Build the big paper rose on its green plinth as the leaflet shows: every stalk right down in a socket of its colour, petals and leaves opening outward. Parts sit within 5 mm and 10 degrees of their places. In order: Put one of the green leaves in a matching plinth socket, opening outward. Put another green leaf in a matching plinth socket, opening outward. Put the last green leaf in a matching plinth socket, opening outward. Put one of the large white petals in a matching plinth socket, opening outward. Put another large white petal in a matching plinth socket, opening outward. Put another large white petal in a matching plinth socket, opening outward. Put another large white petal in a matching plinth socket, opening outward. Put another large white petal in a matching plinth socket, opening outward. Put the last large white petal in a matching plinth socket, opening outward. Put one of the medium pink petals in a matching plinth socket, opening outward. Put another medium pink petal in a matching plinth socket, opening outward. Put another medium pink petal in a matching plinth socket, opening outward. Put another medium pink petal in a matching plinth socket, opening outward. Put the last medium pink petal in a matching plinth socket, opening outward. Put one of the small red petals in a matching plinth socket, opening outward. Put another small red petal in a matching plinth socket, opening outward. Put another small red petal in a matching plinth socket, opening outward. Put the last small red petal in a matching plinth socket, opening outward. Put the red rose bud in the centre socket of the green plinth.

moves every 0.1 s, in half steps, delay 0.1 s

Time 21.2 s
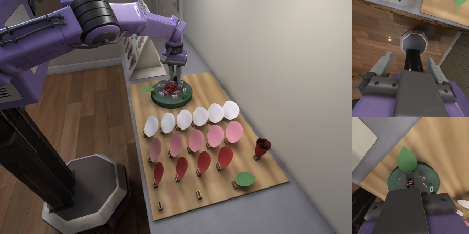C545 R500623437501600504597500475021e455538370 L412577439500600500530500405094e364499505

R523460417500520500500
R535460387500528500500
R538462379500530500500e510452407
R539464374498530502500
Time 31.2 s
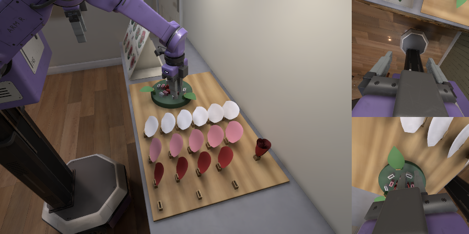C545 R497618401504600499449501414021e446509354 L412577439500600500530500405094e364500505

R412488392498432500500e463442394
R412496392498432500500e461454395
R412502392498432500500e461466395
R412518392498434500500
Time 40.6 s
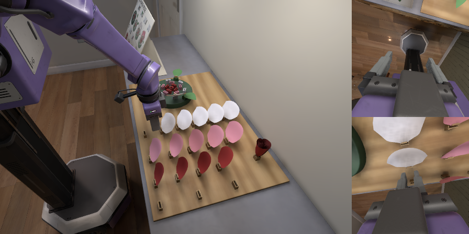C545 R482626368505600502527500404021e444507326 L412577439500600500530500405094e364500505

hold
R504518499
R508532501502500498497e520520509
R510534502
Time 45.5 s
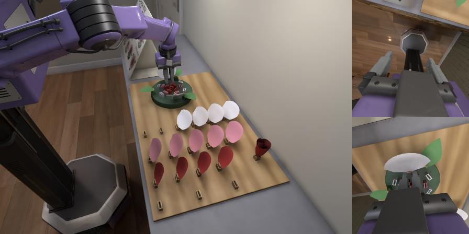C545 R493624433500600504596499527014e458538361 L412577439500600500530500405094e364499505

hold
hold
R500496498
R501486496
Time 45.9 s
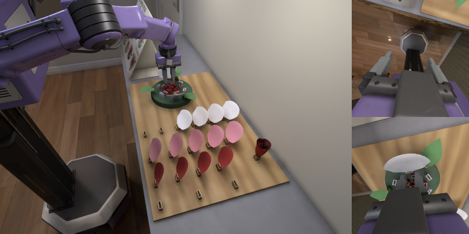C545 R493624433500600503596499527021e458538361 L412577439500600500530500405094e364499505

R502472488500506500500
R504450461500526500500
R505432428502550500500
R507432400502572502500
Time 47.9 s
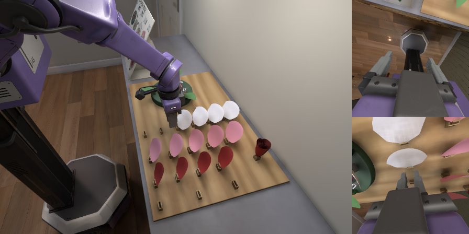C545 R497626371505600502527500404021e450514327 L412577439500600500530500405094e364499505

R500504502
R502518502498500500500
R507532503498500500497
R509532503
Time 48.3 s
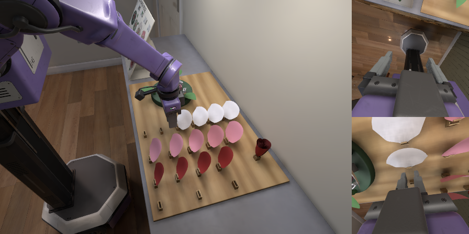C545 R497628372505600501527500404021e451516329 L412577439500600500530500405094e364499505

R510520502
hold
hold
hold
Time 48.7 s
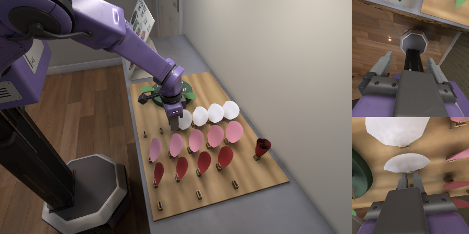C545 R498632372505600501527500404018e453517330 L412577439500600500530500405094e364499505

R502500500500500500496
hold
R502500500500500500496
hold
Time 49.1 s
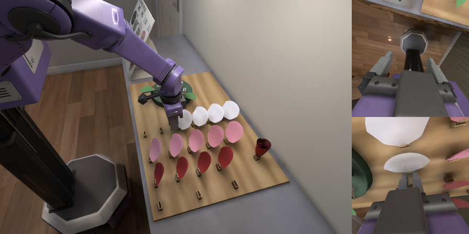C545 R498631372505600501527500404014e453518330 L411577439500600500530500405094e364499505

R502500502500500500496
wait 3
R500490500501500496500
R500478500503500491500
R500458500
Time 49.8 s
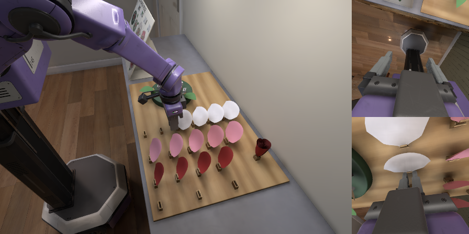C545 R498631372505600501527500404013e452516330 L412577439500600500530500405094e364499505

R498442502e475470482
R500418510500504498500e471464480
R502400526500508500500
R510396553500516500500
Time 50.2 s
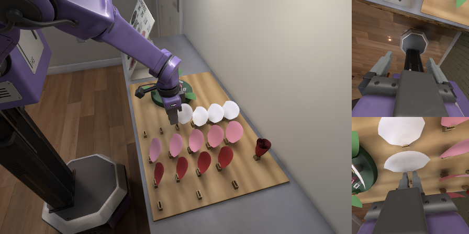C545 R498620373509600502526500403013e447510327 L412577439500600500530500405094e364499505

R515410581500524500500
R516438605500532500500
R519464621500538500500
R520492626500540500500e513522611
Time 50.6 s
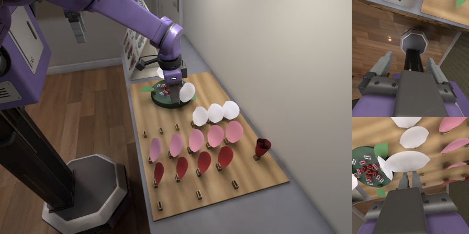C545 R500605386509600501511500401013e445506339 L412577439500600500530500405094e364499505

R522512628502540498500e518538613
R521532624502538498500
R520544616502536498500
R515556595502528498500
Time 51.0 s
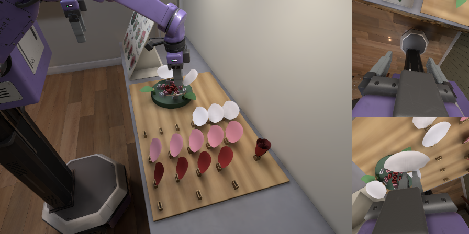C545 R504608408509600498487499401013e448514359 L412577439500600500530500405094e364500505

R511556567502520498500
R506542536502512498500
hold
hold
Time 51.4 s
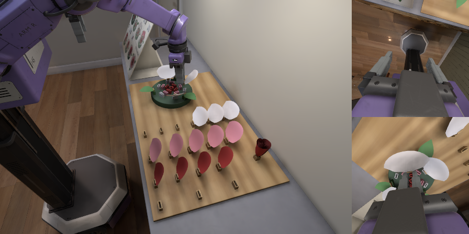C545 R506616420509600497475500403013e449522368 L412577440500600500530500405094e364500505

R502500498
hold
R502502500
R502516500497500496500
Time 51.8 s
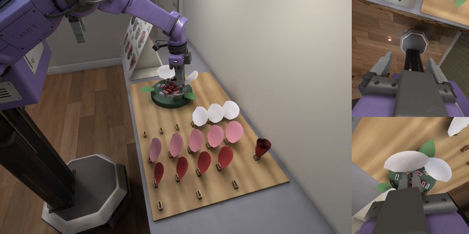C545 R506616420510599498475500403013e449522368 L412577439500600500530500405094e364500505

R502528498497500492500
R500538498
R500536500500498498500
R500532500502498510500
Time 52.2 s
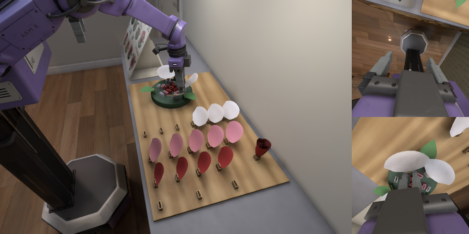C545 R506621420513599496475499403013e449524370 L412577439500600500530500405094e364500505

R500524500505500519500
R500516500505500517500
R500508500
hold
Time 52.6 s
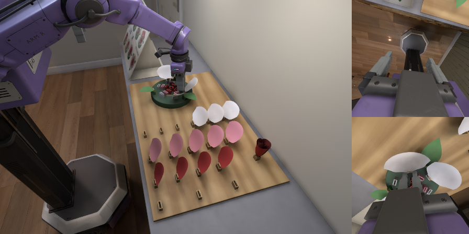C545 R506624420504600498475499403013e452529369 L412577439500600500530500405094e364500505

hold
R500506500500500502500
hold
hold
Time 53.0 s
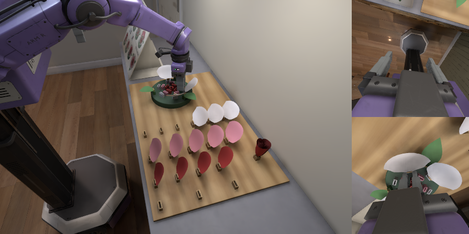C545 R506624420504600498475499403013e452529369 L411577439500600500530500405094e364500505

R500502498
R500500498500500500510
R500500500500500500508
hold
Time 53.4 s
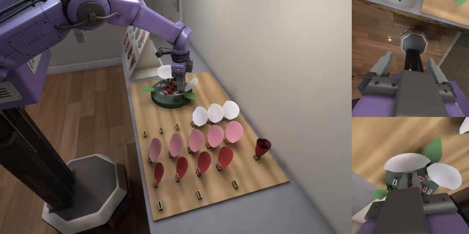C545 R506625420504600499475500403021e452528368 L412577439500600500530500405094e364500505

R500500500
R500498500
R496488501
R493470497
R497442480500494500500
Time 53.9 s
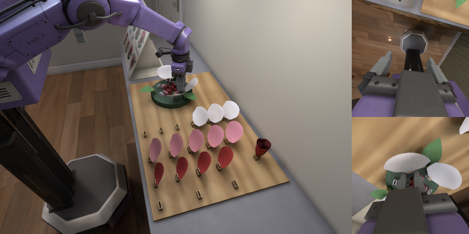C545 R506624420504600499475500403021e452527368 L412577439500600500530500405094e364500505

R501420457500486500500e494446448
R509422426500474500500
R512440399500466500500
R516466380500460500500
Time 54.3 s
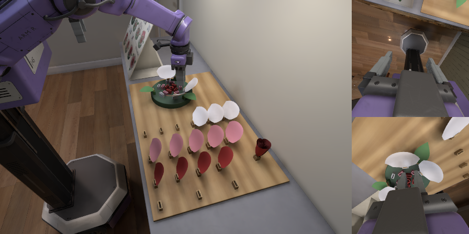C545 R506611412505600499485500401021e451517357 L412577440500600500530500405094e364500505

R517486374500458500500
R517506374500458500500e506490396
R517524378500460500500e509506399
R515552392500464500500e513524417
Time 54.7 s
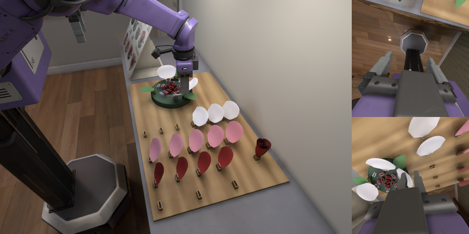C545 R509609390505600501509500400021e451514339 L412577439500600500530500405094e364500505

R512576411500470500500e517536441
R507588442498482500500e520542471
R503580469498490500500
R500552490
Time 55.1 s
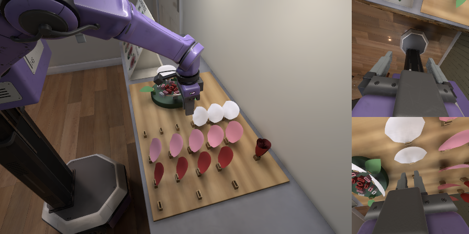C545 R511622376505600502526501403021e455521332 L412577439500600500530500405094e364500505

R500524498
hold
hold
hold
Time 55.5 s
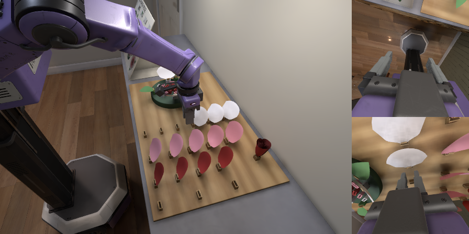C545 R511626375505600501527500404021e455522332 L412577439500600500530500405094e364500505

R502518502
R507534503502502498497
R509534503
R509520503
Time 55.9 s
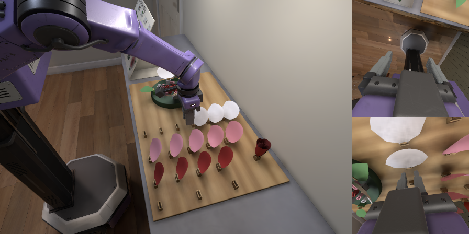C545 R512630376505600502526500403018e457525333 L412577439500600500530500405094e364500505

R506506501
hold
hold
R502500500500500500496
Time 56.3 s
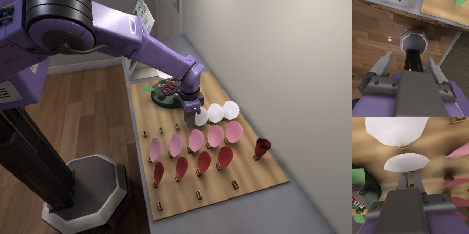C545 R513631376506600502526500403018e457526334 L411577439500600500530500405094e364500505

hold
R502500500500500500496
hold
R502500502500500500497
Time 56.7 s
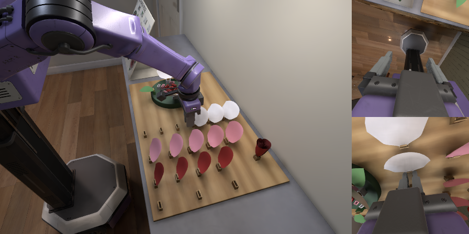C545 R512631376505600502526501403013e457526334 L412577439500600500530500405094e364500505

hold
R502500502500500498497
R502500502500500498497
R504500501500500498497
R504500501500500500497
R504500501500500500497
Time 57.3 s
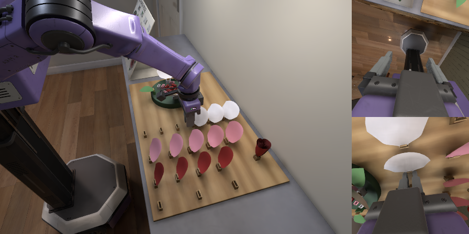C545 R512631376506600502526500403013e457526334 L411577439500600500530500405094e364500505

R502500502500500500497
R502498500500500498497
R502490500501500496497
R500478500503500493497
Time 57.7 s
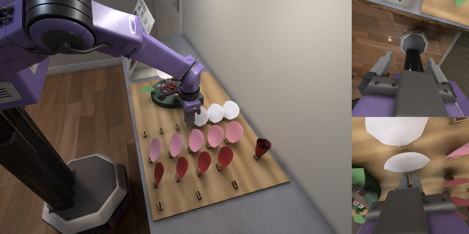C545 R512631376506600501526500404013e457525334 L412577439500600500530500405094e364500505

R500460500503500493497
R499440504
R495418519500496498500e478462489
R492400540500490500500
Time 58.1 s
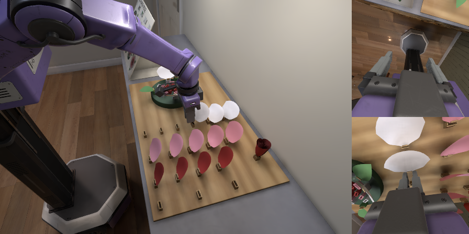C545 R512622377509600503527500404013e454519332 L412577439500600500530500405094e364500505

R489400573500480500500
R483416600500472500506
R479442623500466498500
R476464633500462498500e507506568
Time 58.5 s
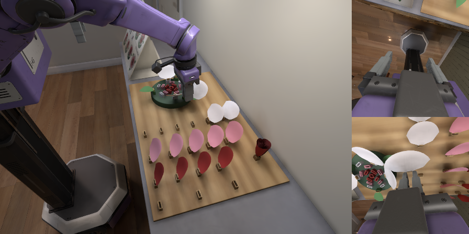C545 R510607392509600504540500409013e451514337 L412577439500600500530500405094e364500505

R477486637502460498500
R477504637502460500500
R477522635502462500500
R477540627502464500500
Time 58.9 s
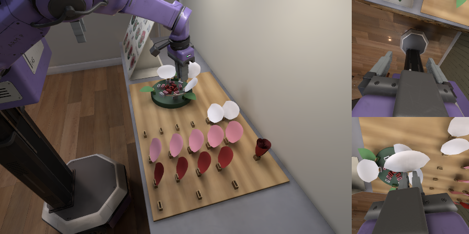C545 R506606415508599506561500421013e453519351 L412577439500600500530500405094e364500505

R482554602502472498500
R487560571502482498500
R493546535502490498500
hold
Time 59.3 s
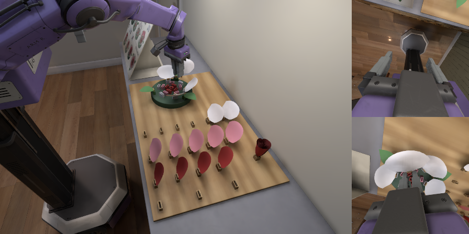C545 R503615430507599507571500430013e454527363 L412577440500600500530500405094e364500505

hold
hold
hold
R500516500502500498500
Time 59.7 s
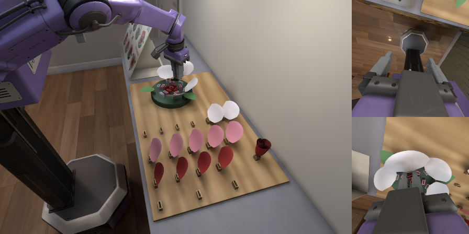C545 R503616430508599508572500430013e454528363 L412577439500600500530500405094e364500505

R502530500503502495500e505510495
R500540500e508518497
R502536500
R500530500493500507500
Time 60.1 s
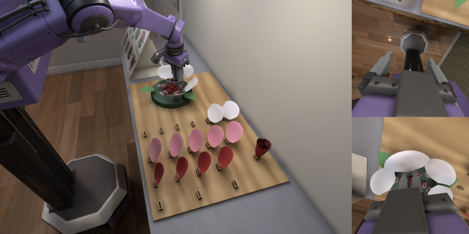C545 R503622430510599509571500429013e455530363 L412577439500600500530500405094e364500505

R500524500486500514500
R500516500486500512500
R500508500491500507500
hold
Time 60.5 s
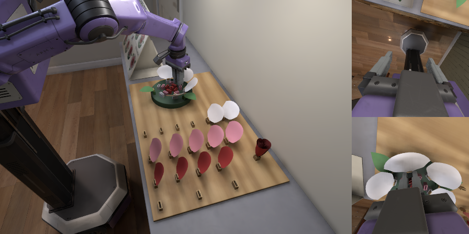C545 R503624430504600503571499430013e456536367 L412577439500600500530500405094e364500505

hold
hold
R500502500
R500500500500500500510
R500500500500500500508
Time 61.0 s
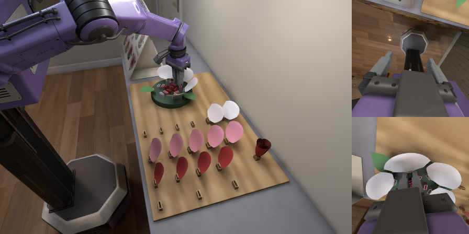C545 R503624430503600502571499430015e455536367 L412577439500600500530500405094e364500505

hold
hold
R500496498
R497486496
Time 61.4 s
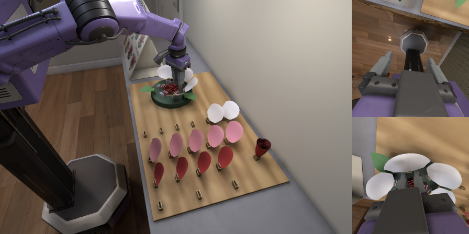C545 R503624430503600502571499430021e455536367 L412577439500600500530500405094e364500505

R496472490
R506448475500506500500
R517430453500512500500
R531430428500522500500
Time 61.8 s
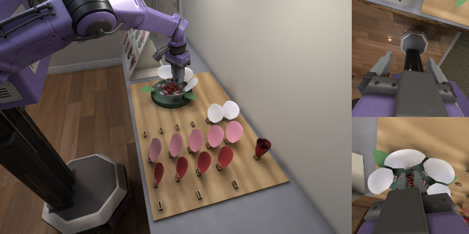C545 R504617426504600502569499428021e455530363 L412577440500600500530500405094e364500505

R541446411502528500500
R547466398500530502500e505474430
R550480393500532502500e507484430
R552492391500532500500
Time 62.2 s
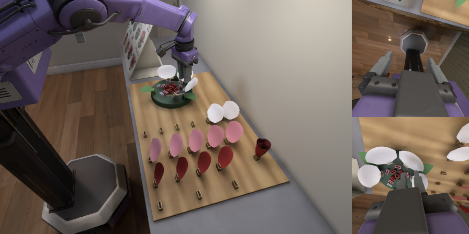C545 R511609410504600502556500417021e456524352 L412577439500600500530500405094e364500505

R550504391500534500500
R548518393500532500500
R547530398500532500500
R544552406500528498500
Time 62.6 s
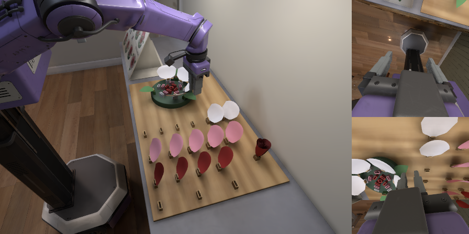C545 R520611391504600502538500408021e457524342 L412577439500600500530500405094e364499505

R538568419500524498500
R526576443500516498500e515542481
R515570467500510500500e515544490
R506548487
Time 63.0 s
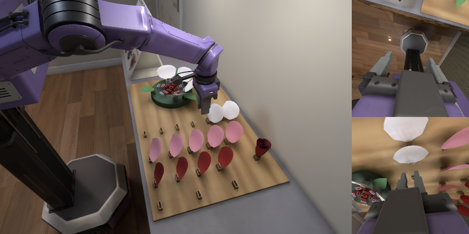C545 R525623380505600502527500404021e459531339 L412577439500600500530500405094e364500505

R501524496
hold
hold
R500498500
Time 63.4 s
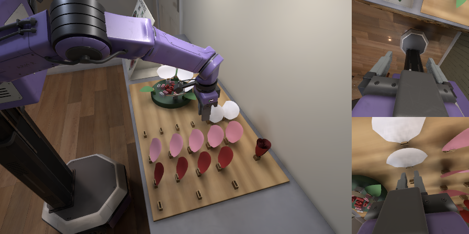C545 R525626380505600501527500404021e460533339 L412577439500600500530500405094e364500505

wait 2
R504518501
R506532501500502498497
R509534503
R509520503
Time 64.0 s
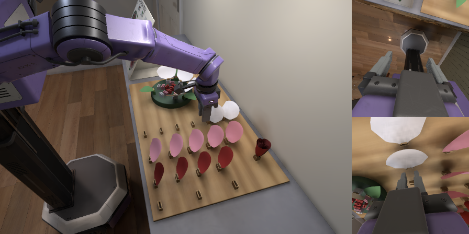C545 R526630380505600501526500403018e461536340 L412577439500600500530500405094e364500505

R507506503
hold
hold
R502500500500500500496
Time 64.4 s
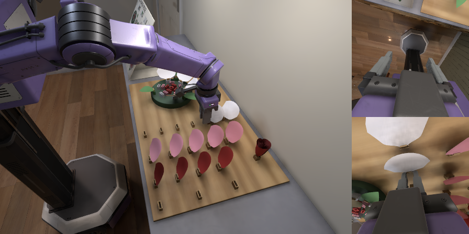C545 R527631380506600501526500403018e461537341 L411577439500600500530500405094e364500505

hold
R502500500500500500496
hold
hold
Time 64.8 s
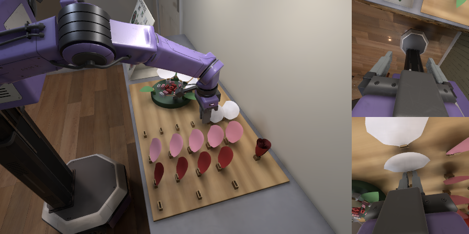C545 R527631380505600501526500403014e461537341 L412577439500600500530500405094e364500505

hold
R502490500501500496497
R502478500503500493497
R500460500503500493497
R498440502501496496500
R489418508500478498500
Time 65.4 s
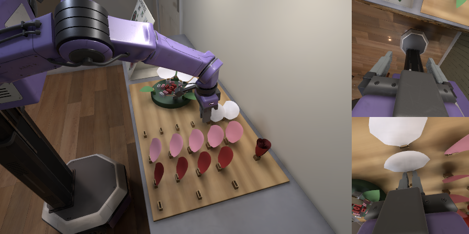C545 R527627380508600503526500403014e460532339 L412577439500600500530500405094e364500505

R482404515500456500500
R475410522500434500506
R470430529500420500500e489478467
R466452532500410500500e493492471
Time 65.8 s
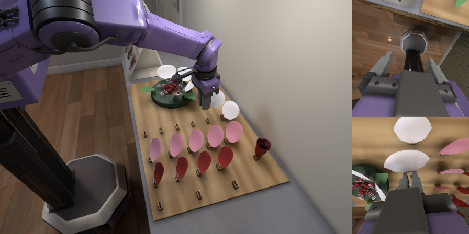C545 R524612383508600505551500414013e457524334 L412577439500600500530500405094e364500505

R467466534500408500500e498504474
R466476532500408500500
R465482532500408500500
R465486532500408500500
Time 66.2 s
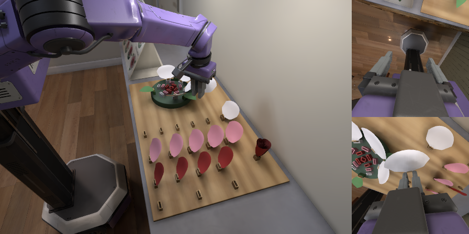C545 R518606388505600508588500453013e456525330 L412577439500600500530500405094e364500505

R465490532500408500500
R465494532500410500500e507520495
R466496532500408500500
R464498530500408500500
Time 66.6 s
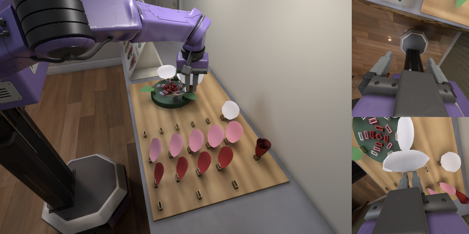C545 R512604394500600510600499507013e457528329 L412577439500600500530500405094e364500505

R464500530500408502500
R464502530500410502500
R465504532502410502500
R466506530502408500500e510524511
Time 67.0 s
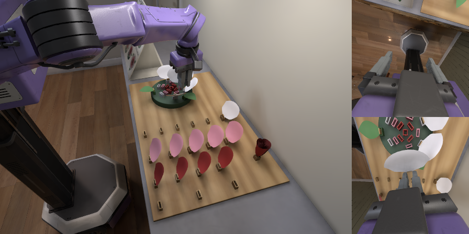C545 R506604399494600508581500558013e459530331 L412577439500600500530500405094e364500505

R466508530502408500500e510524513
R466510528500408500500e511526517
R466510530500410500500e509522521
R466512530500410500500e507522519
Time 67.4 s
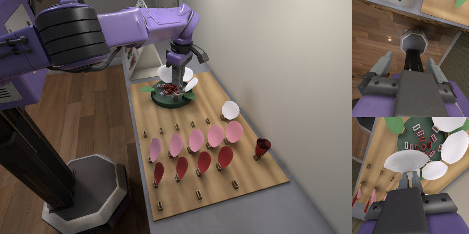C545 R500606404491599504538500592013e460535334 L412577439500600500530500405094e364500505

R466514530500408500500e508524523
R468518527500408500500
R468520527500408500500
R468524527500410500500
